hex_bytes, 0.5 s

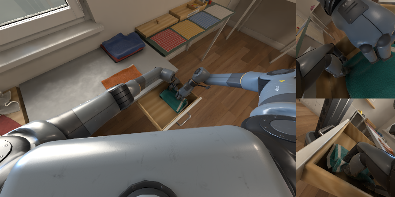R 251 680 328, -9 99 -7, -79 -11 -61, 5, tips 14 30 123, 24 49 124, 6 54 126, -13 51 122. L 196 680 425, -9 99 -6, -79 -11 -60, 6, tips 15 -30 124, 24 -52 125, 6 -53 126, -13 -52 122. Base. Head -5 64. Camera 1355, 0 90 44, 100 0 0

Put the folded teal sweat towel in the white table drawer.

80081C7C5800800800A3D80170E83481D8EE80E8008D58087F688D7E68047F37D98008008008AA80191E82481D7058068006D77FB7F47657EF7FE800803800800
